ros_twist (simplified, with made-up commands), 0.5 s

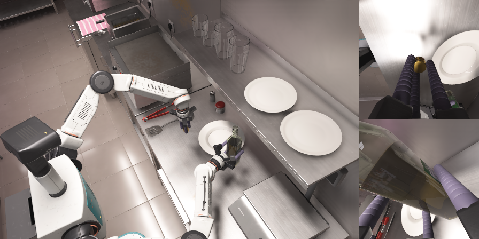R 851 32 152, 91 38 -17, 38 -92 -1, 87. L 697 280 138, 2 0 -100, 99 17 2, 31. Camera 319 -718 1406, 22 63 -74, 90 -43 -10

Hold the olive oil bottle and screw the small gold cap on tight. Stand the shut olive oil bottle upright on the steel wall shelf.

right_twist: {linear: {x: -0.158, y: 0.102, z: 0.001}, angular: {x: 0.00, y: 0.00, z: 0.00}}
right_gripper: {position: 0.077}
left_twist: {linear: {x: -0.002, y: -0.037, z: 0.237}, angular: {x: -0.05, y: -0.14, z: 0.47}}
left_gripper: {position: 0.022}
